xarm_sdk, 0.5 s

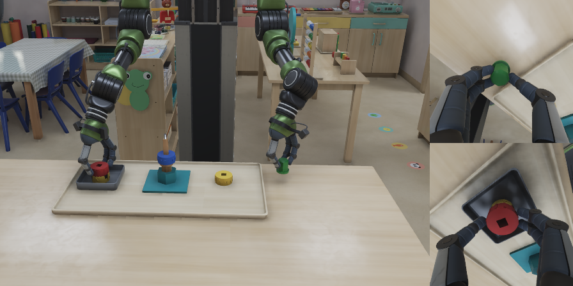R 555 -286 56, 0 0 -100, -88 47 0, 52, tips 0 -35 145, 12 35 146, -12 35 146. L 529 260 74, -4 5 -100, 67 -74 -7, 20, tips 0 19 145, 12 -21 146, -12 -17 146. Base. Camera 1701 101 671, -91 -3 -42, -4 100 1
right.set_servo_cartesian([554.5, -286.0, 55.7, -179.9, 0.3, -117.9])
right.set_gripper_position(354)
right.move_thumb(0.0, -34.7, 145.1)
right.move_index(11.5, 34.8, 146.4)
right.move_middle(-11.5, 34.9, 146.4)
left.set_servo_cartesian([528.8, 259.8, 73.5, -176.0, -0.3, 42.2])
left.set_gripper_position(137)
left.move_thumb(0.0, 18.5, 145.0)
left.move_index(11.5, -20.7, 146.3)
left.move_middle(-11.5, -17.2, 145.6)
base.move(0.0, 0.0, 0.0)

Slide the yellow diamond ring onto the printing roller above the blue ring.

right.set_servo_cartesian([554.5, -222.3, 151.9, -179.8, 0.3, -113.4])
right.set_gripper_position(427)
right.move_thumb(0.0, -40.7, 145.1)
right.move_index(11.5, 39.9, 146.4)
right.move_middle(-11.5, 40.0, 146.4)
left.set_servo_cartesian([528.0, 259.9, 74.0, -176.0, -0.3, 42.2])
left.set_gripper_position(36)
left.move_thumb(0.0, -2.3, 136.5)
left.move_index(11.5, 2.1, 136.5)
left.move_middle(-11.5, -1.3, 138.7)
base.move(-0.1, 0.1, 0.0)
